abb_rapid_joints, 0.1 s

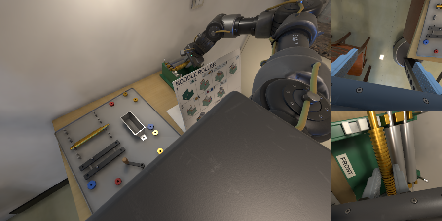R joints 96 77 -116 93 -43 -11 21, 535 -602 140, 48 -7 -87, 86 -13 49, 24. L joints 151 50 -135 118 -80 34 136, 420 399 396, 0 0 -100, -17 -98 0, 110. Torso joints 806. Base. Head -42 56. Camera 103 -49 670, 42 -37 -83, -67 -74 0
T_ROB_R: MoveAbsJ [96.3,77.4,-116.0,93.0,-43.0,-10.9,21.0], vmax, fine, tool0;
T_ROB_R: g_MoveTo 24.4;
T_ROB_L: MoveAbsJ [150.7,50.4,-135.1,117.8,-79.8,33.6,135.7], vmax, fine, tool0;
T_ROB_L: g_MoveTo 110.0;
Set_torso [806.0];
Set_base [0.0,0.0,0.0];
Set_head [-42.0,56.0];

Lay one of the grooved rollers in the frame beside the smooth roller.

T_ROB_R: MoveAbsJ [96.2,77.7,-115.9,93.3,-42.7,-11.1,21.0], vmax, fine, tool0;
T_ROB_R: g_MoveTo 0.3;
T_ROB_L: MoveAbsJ [150.9,50.5,-135.1,118.0,-79.8,33.5,135.7], vmax, fine, tool0;
